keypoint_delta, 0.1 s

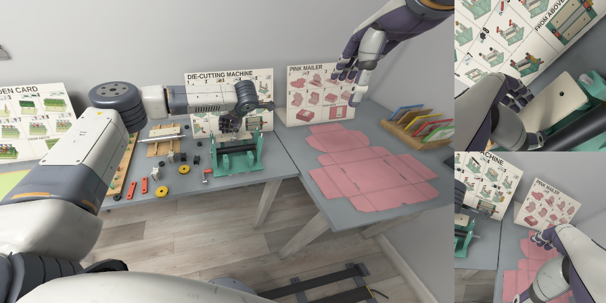R 232 136 308, 0 100 0, 23 0 97, 96, tips 15 -12 123, 21 106 124, 4 106 125, -13 107 122, -28 104 102. L 16 433 507, -16 97 -17, 19 -14 -97, 49, tips 15 -15 124, 21 -79 126, 4 -79 125, -13 -74 122, -27 -76 109. Base. Camera 540, 0 72 69, 100 0 0

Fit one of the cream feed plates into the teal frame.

R500500500 L498506500501502514508498486t500479496i500511498m500506499r500503499l500499500
